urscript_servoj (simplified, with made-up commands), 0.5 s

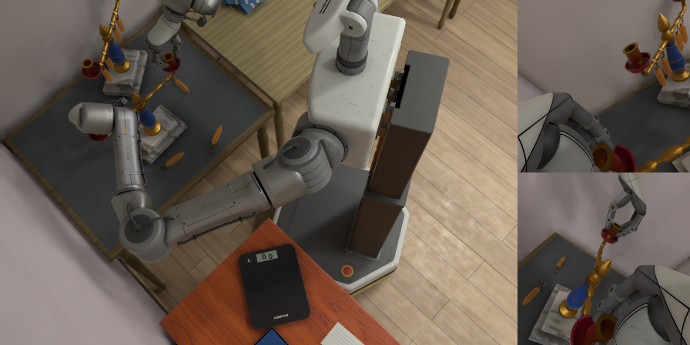R joints 78 60 -86 121 64 -41 33, 606 -90 292, 0 0 -100, 58 81 0, 21, tips 16 33 133, 25 70 135, 6 71 135, -11 64 131. L joints 67 57 -69 104 55 -57 49, 725 187 294, 0 1 -100, -94 35 0, 22, tips 16 -32 134, 25 -69 135, 6 -71 136, -11 -65 132. Torso joints 810. Base. Camera -29 705 1702, 17 -34 -92, -95 -31 -7
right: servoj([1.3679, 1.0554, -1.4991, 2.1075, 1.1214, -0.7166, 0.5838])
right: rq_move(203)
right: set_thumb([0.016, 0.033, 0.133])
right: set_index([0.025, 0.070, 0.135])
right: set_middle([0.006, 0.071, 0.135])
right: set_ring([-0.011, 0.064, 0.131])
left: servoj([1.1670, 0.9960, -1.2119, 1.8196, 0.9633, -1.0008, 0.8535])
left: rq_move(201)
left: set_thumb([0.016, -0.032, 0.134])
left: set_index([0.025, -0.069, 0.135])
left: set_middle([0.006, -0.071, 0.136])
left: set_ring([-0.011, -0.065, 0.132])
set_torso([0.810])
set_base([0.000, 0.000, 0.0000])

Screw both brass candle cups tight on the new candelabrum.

right: servoj([1.3595, 1.0564, -1.4921, 2.1142, 1.0914, -0.7254, 0.6216])
right: rq_move(214)
right: set_thumb([0.016, 0.032, 0.133])
right: set_middle([0.006, 0.072, 0.135])
left: servoj([1.1676, 0.9988, -1.2103, 1.8206, 0.9722, -0.9945, 0.8400])
left: rq_move(210)
left: set_thumb([0.016, -0.031, 0.134])
left: set_index([0.024, -0.069, 0.135])
left: set_middle([0.006, -0.072, 0.136])
set_base([0.000, 0.000, -0.0002])
